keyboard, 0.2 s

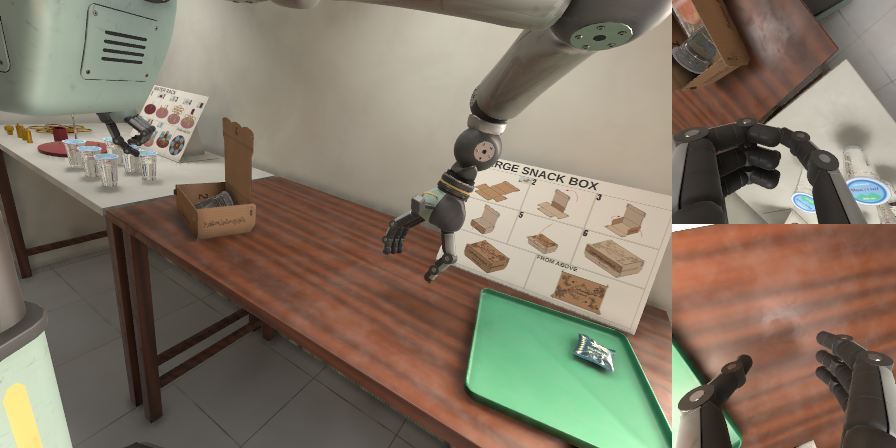R 188 302 593, -29 96 -2, -66 -18 73, 73, tips 0 -46 145, 23 45 147, 0 45 146, -23 45 146. L -536 255 975, 29 95 11, -95 30 -9, 0, tips 0 0 145, 23 -11 108, 0 -11 108, -23 -11 108. Base. Camera 400, 5 38 92, 99 -13 0

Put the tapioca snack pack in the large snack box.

R> d46 f2 s13 q1 l1
